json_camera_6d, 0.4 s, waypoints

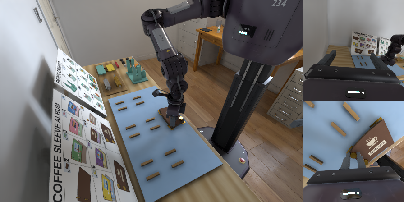R 103 97 696, 3 77 64, 31 -62 72, 20. L 375 100 329, -98 18 -6, -17 -73 66, 110. Base. Camera 571, -3 -77 -64
{"right": {"position": [0.103, 0.097, 0.696], "rotation": [-0.951, -0.174, 0.254, 0.306, -0.619, 0.724], "gripper": 0.020}, "left": {"position": [0.375, 0.100, 0.329], "rotation": [-0.079, -0.659, -0.748, -0.172, -0.730, 0.662], "gripper": 0.110}, "base": [0.000, 0.000, 0.000]}

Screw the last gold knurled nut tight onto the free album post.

{"right": {"position": [0.103, 0.098, 0.698], "rotation": [-0.870, -0.296, 0.395, 0.493, -0.571, 0.656], "gripper": 0.000}, "left": {"position": [0.375, 0.101, 0.329], "rotation": [-0.078, -0.658, -0.749, -0.173, -0.731, 0.661], "gripper": 0.110}, "base": [0.000, 0.000, 0.000]}
